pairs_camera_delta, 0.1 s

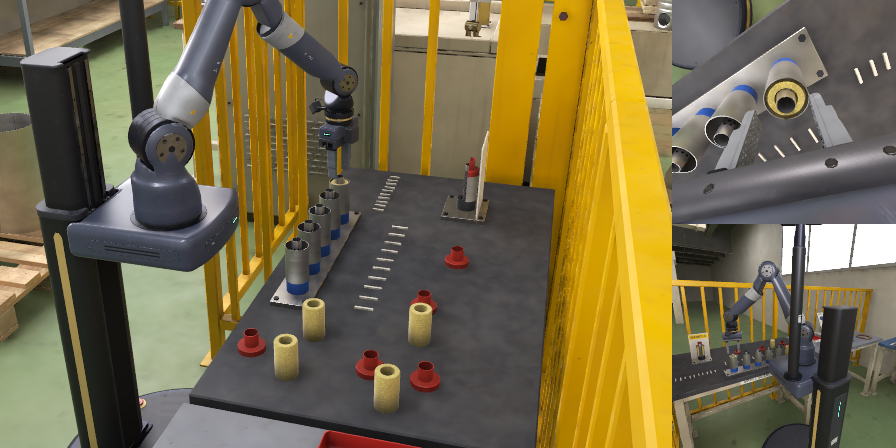R 8 -133 1933, 1 89 45, 50 -39 77, 51. Base. Camera 908, 0 -89 -45

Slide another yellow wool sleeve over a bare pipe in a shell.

position x=-3 y=+0 z=-32 rotation rx=-0.1 ry=-0.2 rz=+0.5 grip=+9 | base forward=+0 left=+0 turn_left=+0.0
